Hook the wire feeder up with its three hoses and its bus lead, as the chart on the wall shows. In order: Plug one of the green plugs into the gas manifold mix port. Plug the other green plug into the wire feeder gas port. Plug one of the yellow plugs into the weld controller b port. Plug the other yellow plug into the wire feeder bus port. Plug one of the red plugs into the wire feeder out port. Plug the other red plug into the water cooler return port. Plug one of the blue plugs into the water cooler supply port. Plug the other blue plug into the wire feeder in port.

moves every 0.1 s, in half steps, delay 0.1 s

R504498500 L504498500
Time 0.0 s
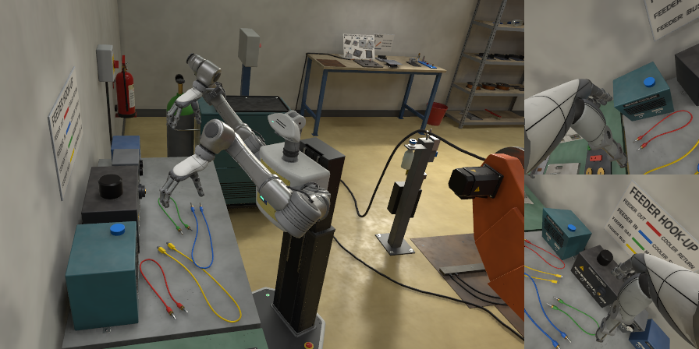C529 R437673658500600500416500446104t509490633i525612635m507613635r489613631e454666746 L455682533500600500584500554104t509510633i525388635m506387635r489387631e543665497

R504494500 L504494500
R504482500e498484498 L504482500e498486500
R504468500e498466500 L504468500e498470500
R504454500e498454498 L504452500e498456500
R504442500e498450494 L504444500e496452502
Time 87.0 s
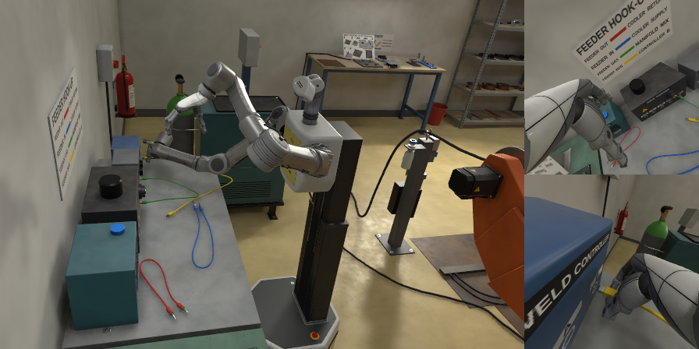C529 R364779770462592499477492597003t517537623i519563623m507549568r489547560e471745713 L447653599500600500597500525104t509510633i525388635m506387635r489387631e520636537

R494496498t497513495
R494496496t497513495
R492496496t497513495
R492496496t497513495
R492496498t497513495
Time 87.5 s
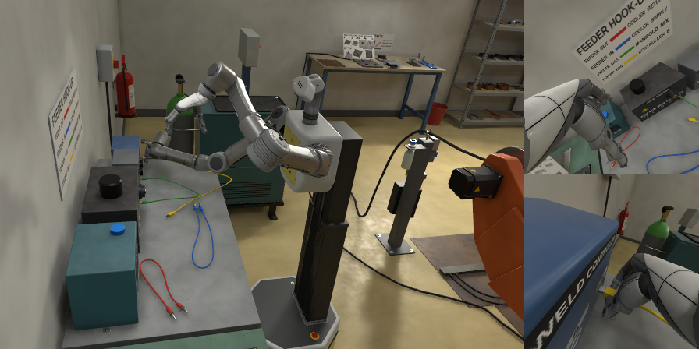C529 R362779769462592499477492597003t517537623i519563623m507549568r489547560e469744714 L447653599500600500597500525104t509510633i525388635m506387635r489387631e520636537

Rt498516494i503486493
Rt498518493i503484492
R500498498t499521491i504482490
Rt499523490i504480489
R498496498498498502500t500526488i505477486
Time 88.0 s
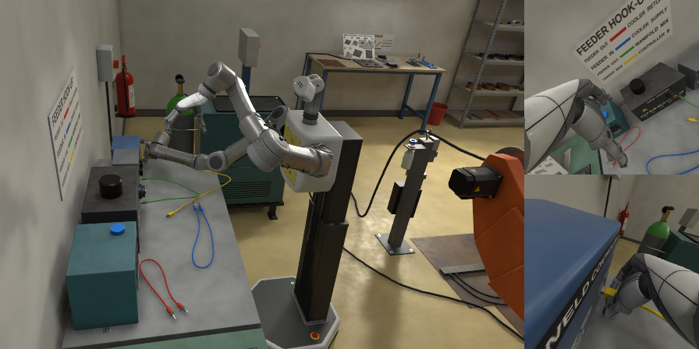C529 R361779769462592499478492597002t517537622i519563623m507549568r489547560e469743714 L447653599500600500597500525104t509510633i525388635m506387635r489387631e520636537

R492496496495498514500t500526488
R486496495493498524500t500526488
R482496495495498524500t500526488
R482494493497498516500t500526489
R488496495t500526489
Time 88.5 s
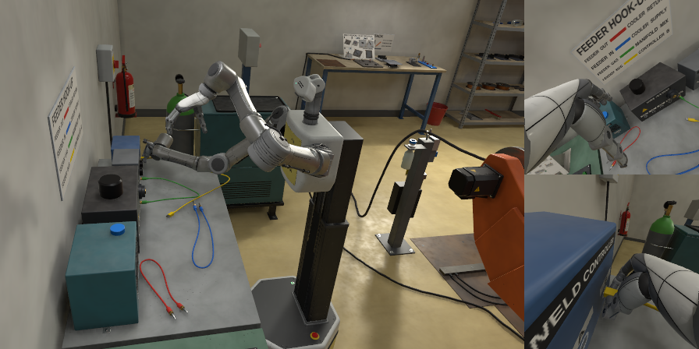C529 R359779769450586495477492597002t517537622i519563623m507549568r489547560e471746714 L448653599500600500597500525104t509510633i525388635m506387635r489387631e520637537

Rt503526489i505478487
Rt503526489
Rt503526489
Rt503526489
Rt503526489
Rt503526489
R494496496t503526489
R498496498t503526489
R502496500500500500500t503526489
R502496500t502520492i503483491
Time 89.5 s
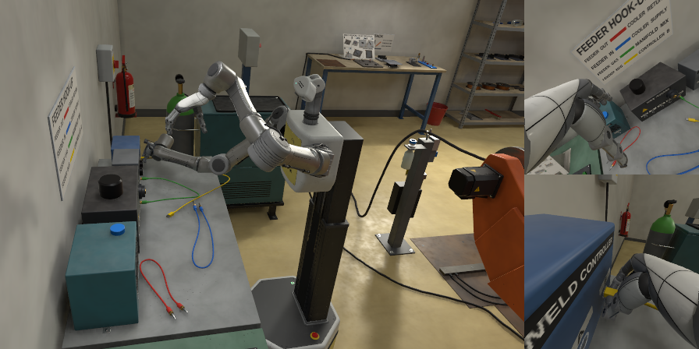C529 R359779768449586495477492597002t518537622i519563623m507549568r489547560e472747714 L447653598500600500597500525104t509510633i525388635m506387635r489387631e520637537

R502496500t500507498i501494498
Rt500499500i498500500
R500496498
Rt500499499i498500499
Ri500500499
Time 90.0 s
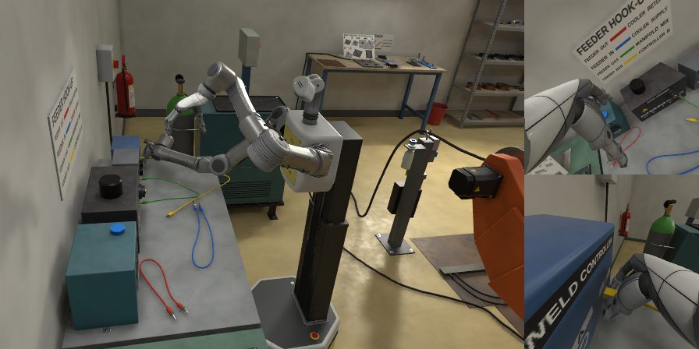C529 R359779768449586495477493597005t517535622i519564623m507549568r489547560e472747713 L447653598500600500597500525104t509510633i525388635m506387635r489387631e520636537

Rt500498499i500502499
Rt500497500i500503500
R504496500
R506488502t499496500i499505500m500499504r500498503
R512478501i499505501m500499506r500499505
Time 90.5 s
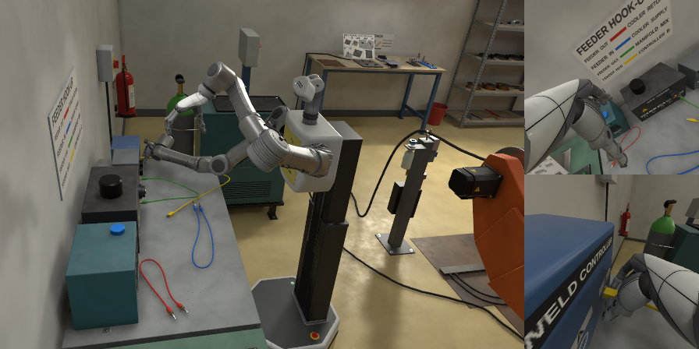C529 R359779768449586495477493597010t517532622i519567623m507549568r489547560e472747713 L447653598500600500597500525104t509510633i525388635m506387635r489387631e520636537

R526462505m500500506r500499506
R540450508500498500500t500499501m500500507r500499506
R551446511498490502500m500500506r500499505
R557452513498482504500m500499505r500498504
R559466513496472506500m500500502
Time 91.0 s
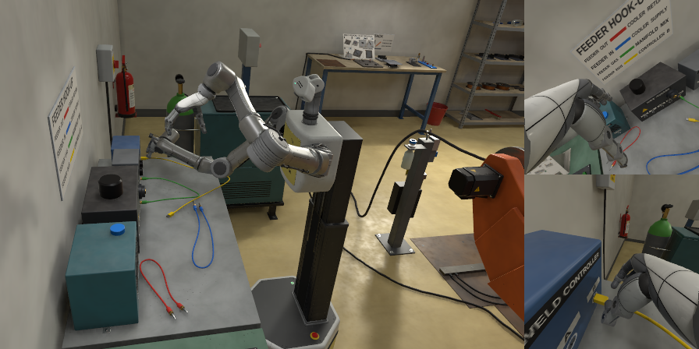C529 R366770770448585493475493596015t516529622i518572624m507548577r489545569e475749710 L447653598500600500597500525104t509510633i525388635m506387635r489387631e520636537

R555480511494464506500m500500501
R553492511494460508500m500500501r500500501
R549498509494460508500
R542500508492460508500
R534500506492460506500
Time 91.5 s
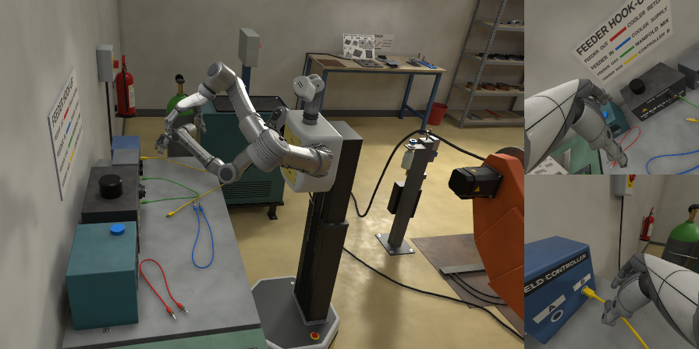C529 R379765772447581474448493585014t516529622i518572624m507547580r489543571e484758714 L447653599500600500597500525104t509510633i525388635m506387635r489387631e520637537

R528506504490460507500
R526512503490460507500
R526524503490460507500
R528530504490464507500
R526528507492472504500
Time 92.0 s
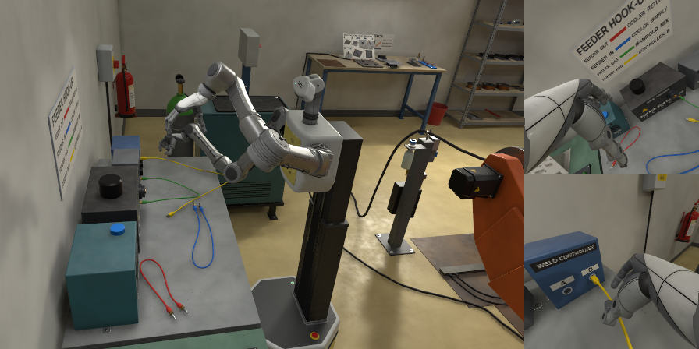C529 R387768771456576452423495563014t516529622i518572624m507547580r489543571e491763728 L447653599500600500597500525104t509510633i525388635m506387635r489387631e520637537

R520520503494480502500
hold
R506502500
hold
hold
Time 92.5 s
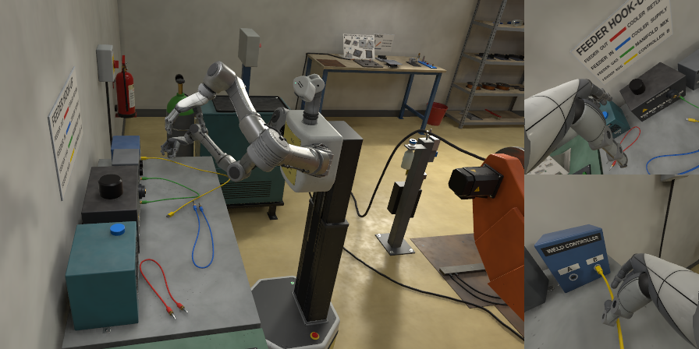C529 R391772772462573443414495551014t516529622i518572624m507547580r489543571e495765734 L447653599500600500597500525104t509510633i525388635m506387635r489387631e520637537

hold
B500505500
B499513500
B498523499
B496533499
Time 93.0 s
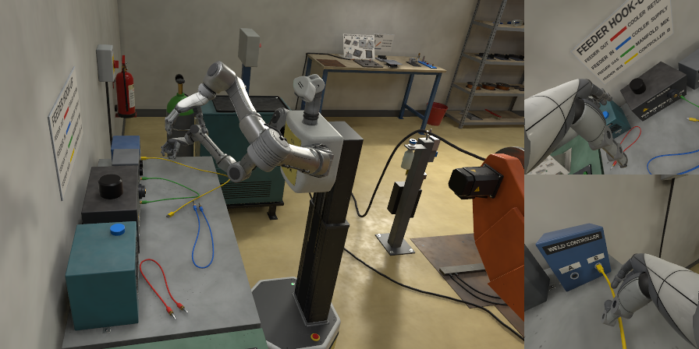C529 R391773770462573443414496551014t516529622i518572624m507547580r489543571e495765732 L448653597500600499597500525104t509510633i525388635m507387635r489387631e521637535

B495542500
B495550500
B494557500
B493563499
B493568499
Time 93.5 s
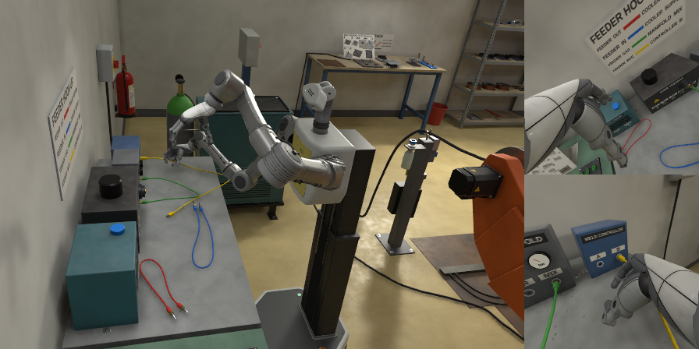C529 R400773746462573443414496551014t516529622i518572624m507547580r489543571e503765711 L456653573500600500597500525104t509510633i525388635m506387635r489387631e529637514

B493571499
B492573500
B492573500
B492572499
B493570499
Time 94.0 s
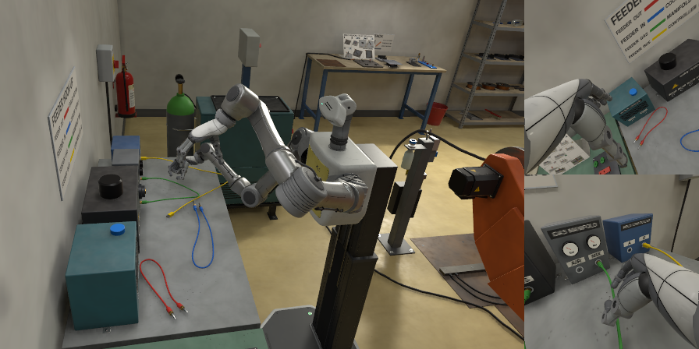C529 R413772712462573443414495552014t516529622i518572624m507547580r489543571e516765678 L469653538500600500597500524104t509510633i525388635m506387635r489387631e541637480

B493566499
B494561500
B494555500
B495547500
B496538499
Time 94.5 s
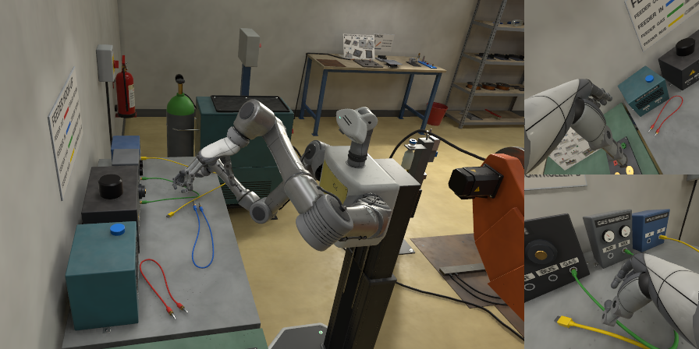C529 R425772682462573444415495552014t516529622i518572624m507547580r489543571e527765647 L480653508500600500597500524104t509510633i525388635m506387635r489387631e551637449

B497529499
B498519500
B499509500
hold
hold
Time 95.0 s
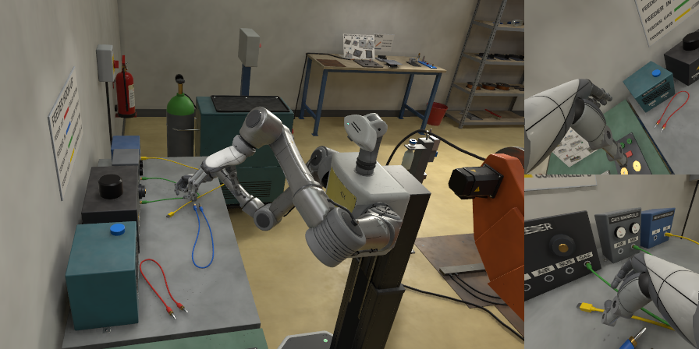C529 R428772672461573444415495552014t516529622i518572624m507547580r489543571e532765634 L484653498500600500597500524104t509510633i525388635m506387635r489387631e556637437

hold
hold
hold
hold
hold
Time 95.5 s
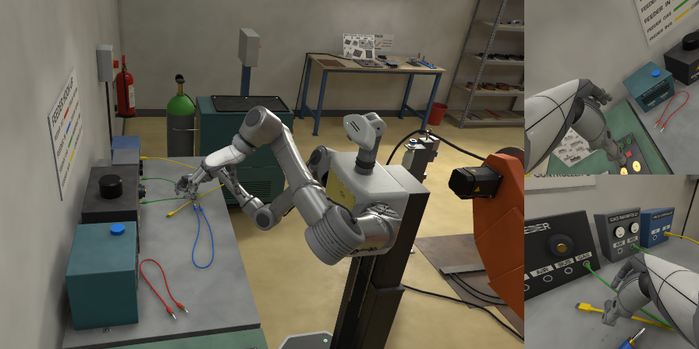C529 R428772673462573443415495552014t516529622i518572624m507547580r489543571e532765634 L483653499500600500597500524104t509510633i525388635m506387635r489387631e556637437

hold
R495508486
R488518471500498500500
R479530453500496502500
R475536443502496502500
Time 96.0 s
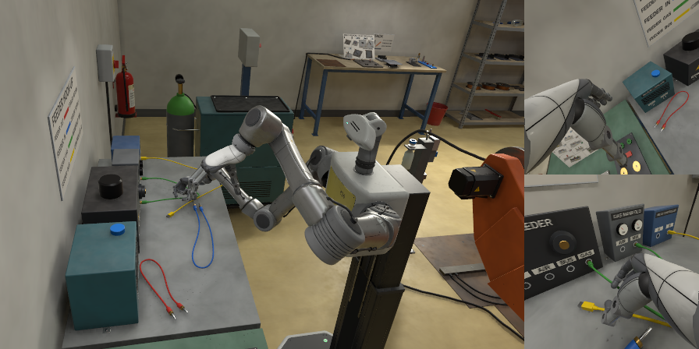C529 R426776668462573443414495551014t516529622i518572624m507547580r489543571e532765631 L483653499500600500597500524104t509510633i525388635m506387635r489387631e556637437

R473540441502496502500
R475540445
R482538459500498502500
R489534475
R495524488
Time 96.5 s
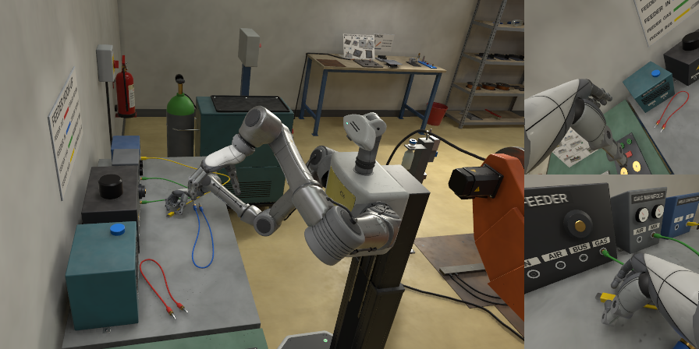C529 R420786656463573442413494549014t516529622i518572624m507547580r489543571e532766626 L483653499500600500597500524104t509510633i525388635m506387635r489387631e556637437

R500516494
hold
hold
Rt500501500i500498500
Rt501504500i501495500
